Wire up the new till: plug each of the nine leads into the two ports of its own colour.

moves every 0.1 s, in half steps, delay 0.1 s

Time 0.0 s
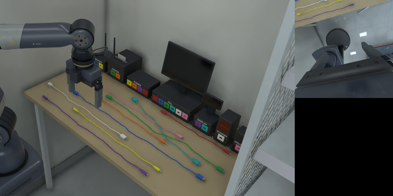C538 R463685480499600500579500439110e379625474

hold
B504498499
B513494498
B525488497
B536482495
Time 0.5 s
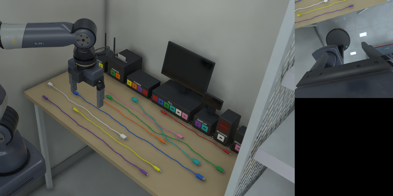C538 R467685482500600500579500439110e384625476

B546477493
B553473493
B555472493
B554473492
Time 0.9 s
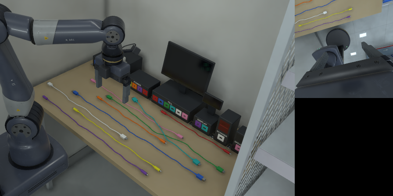C538 R491686491499600500578500437110e407625486

B551474492
B544477494
B536482495
B524488496
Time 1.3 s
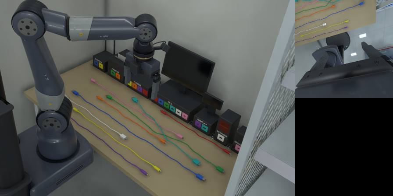C538 R510686497499600500576500436110e423625493

B512494498
hold
hold
hold
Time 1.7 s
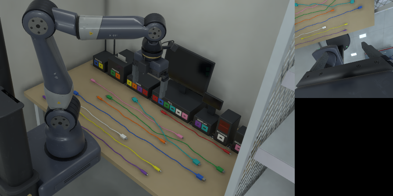C538 R514685498499600500576500435110e430625496

hold
hold
R500504500
R500514500e500514500
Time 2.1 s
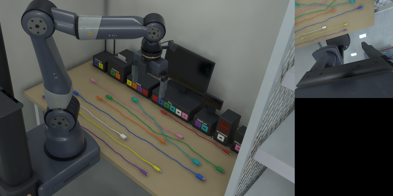C538 R514686499499600500576500435110e430625496

R500526500e500530500
R500538500e500540500
R500548500e500542500
R500552500e500542500
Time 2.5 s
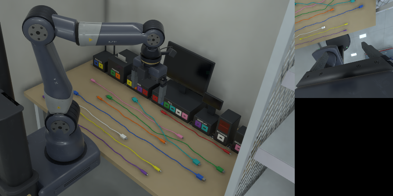C538 R514694499499600500576500435110e430632496

R500546500e500542500
R500540500e500540500
R501540498e500540500
R501538498e500540500
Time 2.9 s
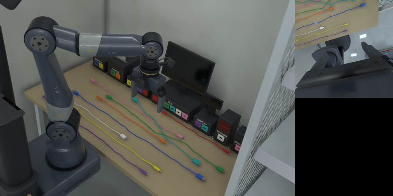C538 R514704499500600500576500435110e430641496

R500538500e500540500
R500540500e500542500
R500542500e500542500
R500542500e500542500
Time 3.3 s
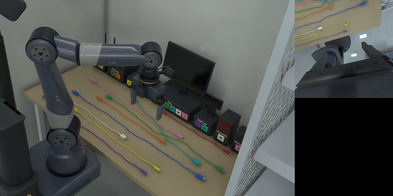C538 R514712498500600500576500435110e430650496

R500540500e500542500
R500540500e500542500
R500538500e500542500
R500530500e500542500
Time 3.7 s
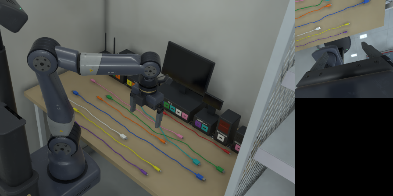C538 R514720499499600500576500435110e430657496

R500518500e500530500
hold
hold
hold
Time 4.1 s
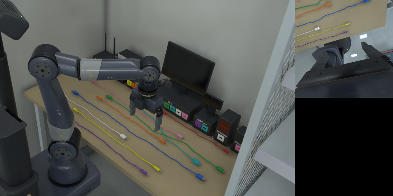C538 R514723499500600500576500435110e430663496

hold
hold
R509510523504494498492
R520522551506486494476
R530534582510476492500
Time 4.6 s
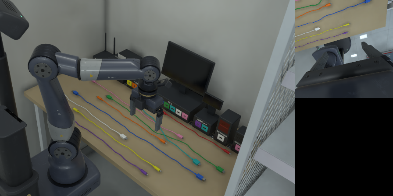C538 R515724500500600501577500436107e430663496

R539542606514468490470
R543550621518464490500
R543550625518464490471
R543550628520464491500
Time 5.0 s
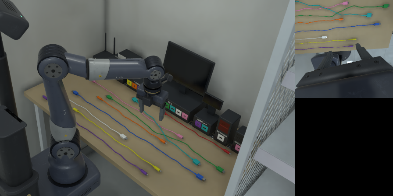C538 R522733522505599511589500455071e438663496

R543550628522464493471
R543550625520464494500
R540550626520464494476
R537554619519466496500
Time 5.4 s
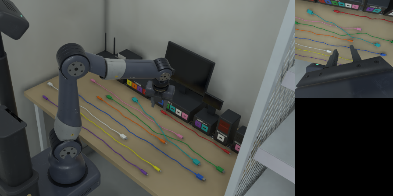C538 R531744549505597525598500480035e453664502

R532556602517472499493
R519552570513484499500
R508544539506494499500
R501524517
